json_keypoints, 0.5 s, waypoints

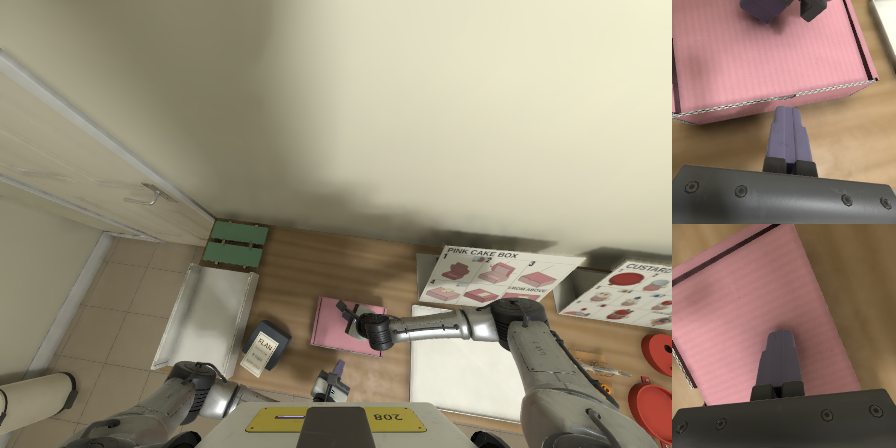R 198 -44 89, 20 45 -87, 91 -41 0, 0. L 52 -11 108, 67 -37 -64, -48 -87 0, 0. Base. Head 0 69. Camera 216 0 932, 36 0 -93, 0 -100 0
{"right": {"points": [173.8, -98.1, 193.1, 189.2, -39.6, 89.0, 207.4, -47.8, 89.0]}, "left": {"points": [-28.2, 33.4, 184.8, 47.5, -20.0, 107.9, 57.2, -2.5, 107.9]}, "base": [0.0, 0.0, 0.000], "head": [0.000, 1.200]}

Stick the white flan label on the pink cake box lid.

{"right": {"points": [164.0, -160.1, 225.7, 186.4, -93.6, 127.8, 204.4, -102.7, 127.9]}, "left": {"points": [-34.1, 114.0, 194.8, 38.6, 40.9, 126.4, 53.1, 96.4, 108.8]}}
